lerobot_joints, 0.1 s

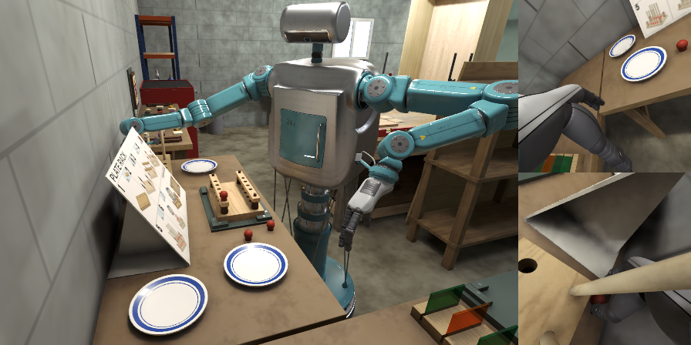R joints 61 39 -37 51 66 -73 -55, 598 -409 27, -8 -26 -96, 64 73 -25, 21, tips 15 26 125, 24 62 125, 6 63 126. L joints 34 94 -48 134 43 -48 61, 401 369 105, 0 0 -100, -100 0 0, 96, tips 15 12 123, 21 -106 124, 4 -106 125. Torso joints 288. Base. Camera 1000 613 516, -67 -63 -39, -69 72 1
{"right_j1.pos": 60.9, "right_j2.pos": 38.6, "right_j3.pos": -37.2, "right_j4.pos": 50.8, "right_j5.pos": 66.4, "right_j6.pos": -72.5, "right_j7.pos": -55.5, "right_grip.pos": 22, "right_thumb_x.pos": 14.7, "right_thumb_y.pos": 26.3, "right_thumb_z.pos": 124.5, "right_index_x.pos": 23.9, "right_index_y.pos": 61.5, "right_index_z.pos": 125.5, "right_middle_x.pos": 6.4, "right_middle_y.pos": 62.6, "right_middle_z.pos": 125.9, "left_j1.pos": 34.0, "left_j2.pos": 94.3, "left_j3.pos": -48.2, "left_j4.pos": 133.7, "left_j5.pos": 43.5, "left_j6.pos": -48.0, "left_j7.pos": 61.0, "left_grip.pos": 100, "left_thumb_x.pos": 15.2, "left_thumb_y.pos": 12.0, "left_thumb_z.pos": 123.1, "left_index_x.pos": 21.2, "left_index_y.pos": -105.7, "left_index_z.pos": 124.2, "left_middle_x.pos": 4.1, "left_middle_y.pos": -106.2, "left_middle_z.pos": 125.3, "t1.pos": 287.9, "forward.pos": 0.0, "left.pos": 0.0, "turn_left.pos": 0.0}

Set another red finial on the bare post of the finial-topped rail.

{"right_j1.pos": 60.9, "right_j2.pos": 38.7, "right_j3.pos": -37.2, "right_j4.pos": 51.0, "right_j5.pos": 66.3, "right_j6.pos": -72.6, "right_j7.pos": -55.3, "right_grip.pos": 4, "right_thumb_x.pos": 15.7, "right_thumb_y.pos": 36.7, "right_thumb_z.pos": 122.6, "right_index_x.pos": 23.0, "right_index_y.pos": 58.0, "right_index_z.pos": 124.7, "right_middle_x.pos": 6.4, "right_middle_y.pos": 60.4, "right_middle_z.pos": 124.3, "left_j1.pos": 34.0, "left_j2.pos": 94.3, "left_j3.pos": -48.2, "left_j4.pos": 133.7, "left_j5.pos": 43.5, "left_j6.pos": -48.0, "left_j7.pos": 61.0, "left_grip.pos": 100, "left_thumb_x.pos": 15.2, "left_thumb_y.pos": 12.0, "left_thumb_z.pos": 123.1, "left_index_x.pos": 21.2, "left_index_y.pos": -105.7, "left_index_z.pos": 124.2, "left_middle_x.pos": 4.1, "left_middle_y.pos": -106.2, "left_middle_z.pos": 125.3, "t1.pos": 287.9, "forward.pos": 0.0, "left.pos": 0.0, "turn_left.pos": 0.0}
